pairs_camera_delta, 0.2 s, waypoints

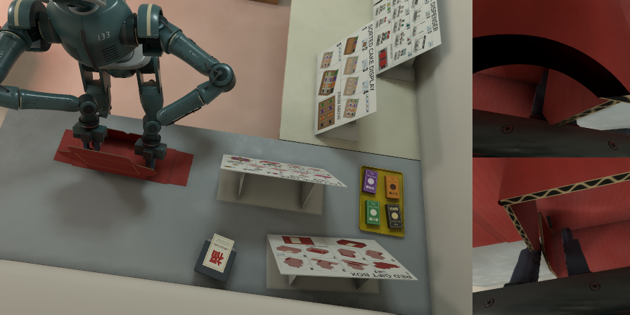R -556 -17 1321, -15 81 56, 99 17 3, 27. L -338 46 1340, -17 80 57, 98 20 0, 2. Base. Camera 1313, 8 -35 -93

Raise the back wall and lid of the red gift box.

R: position x=+0 y=+0 z=-1 rotation rx=+0.7 ry=+0.0 rz=+0.1 grip=+3 | L: position x=-1 y=+2 z=+7 rotation rx=-0.3 ry=-0.2 rz=+0.2 grip=-2 | base forward=+0 left=+0 turn_left=+0.0
